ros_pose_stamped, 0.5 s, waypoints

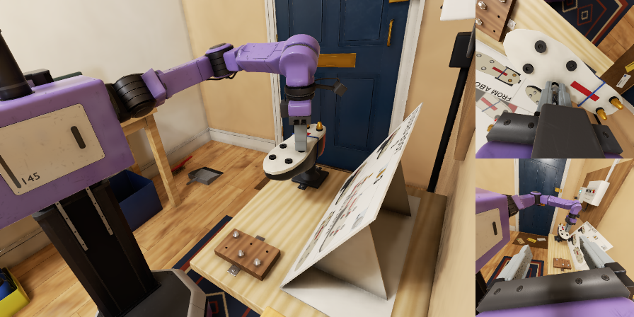R 364 -90 1174, -6 99 -15, 90 12 41, 94. L 478 465 966, 0 0 -100, -54 84 0, 14. Camera 827 -36 1293, -67 55 -50, 69 71 -14
right_pose: {position: {x: 0.3639, y: -0.0899, z: 1.1736}, orientation: {x: -0.392, y: -0.651, z: -0.537, w: 0.367}}
right_gripper: {position: 0.0940}
left_pose: {position: {x: 0.4782, y: 0.4654, z: 0.9662}, orientation: {x: 0.279, y: -0.960, z: 0.001, w: 0.002}}
left_gripper: {position: 0.0138}

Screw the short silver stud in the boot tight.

right_pose: {position: {x: 0.3640, y: -0.0899, z: 1.1735}, orientation: {x: -0.392, y: -0.651, z: -0.537, w: 0.367}}
left_pose: {position: {x: 0.4787, y: 0.4650, z: 0.9662}, orientation: {x: -0.313, y: -0.950, z: 0.000, w: 0.002}}
left_gripper: {position: 0.0098}
